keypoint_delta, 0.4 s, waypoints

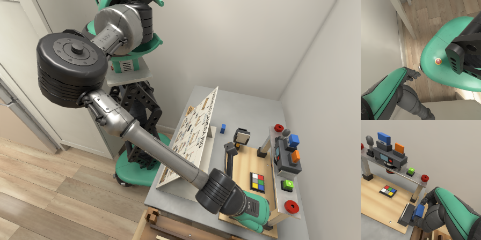R 194 498 151, 8 97 24, 95 0 -30, 15, tips 15 25 124, 15 67 125, 7 45 63, -10 43 56, -22 42 51. L -263 968 1019, -61 76 -20, -77 -64 -7, 96, tips 15 12 123, 21 -106 124, 4 -106 125, -13 -107 122, -28 -104 102. Base. Camera 1484, 2 72 70, 100 -3 0

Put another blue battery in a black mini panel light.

R502512498513499498485500507t502519495i503480494m500500500r500500500l501499501 L500500500t500500500i500500500m500500500
